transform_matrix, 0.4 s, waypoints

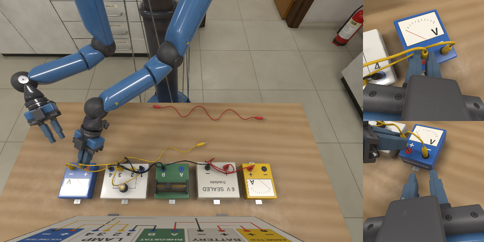R 473 -359 925, 70 41 -59, 51 -86 0, 23. L 557 -250 892, 62 -35 -71, -49 -87 0, 11. Base. Camera 754 112 1577, -48 0 -88, -1 100 0
right matrix: 0.504 0.507 0.700 0.473 0.301 -0.862 0.408 -0.359 0.810 0.005 -0.587 0.925; gripper: 0.023
left matrix: 0.615 -0.493 0.615 0.557 -0.349 -0.870 -0.348 -0.250 0.707 -0.001 -0.707 0.892; gripper: 0.011
base: 0.000 0.000 0.000

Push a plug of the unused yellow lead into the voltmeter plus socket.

right matrix: 0.502 0.505 0.702 0.472 0.298 -0.863 0.407 -0.359 0.812 0.005 -0.584 0.924
left matrix: 0.615 -0.493 0.615 0.557 -0.350 -0.870 -0.348 -0.251 0.707 -0.001 -0.707 0.882; gripper: 0.000
base: 0.001 0.000 0.000
